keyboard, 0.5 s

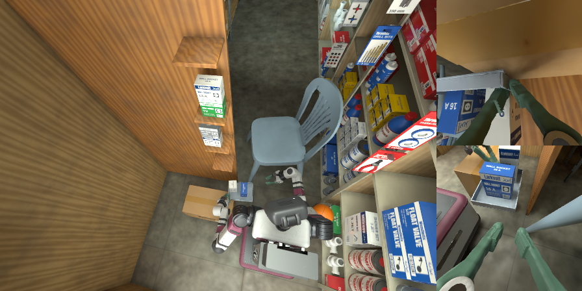R 218 1540 479, -74 67 -6, 8 17 98, 22. L -102 1619 389, 30 68 67, -95 17 25, 3. Camera 1888, -10 88 46, 99 11 0

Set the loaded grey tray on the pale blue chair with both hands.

R> a22 f19 w6 L> d22 f1 w19 i1 e5 l2 x3
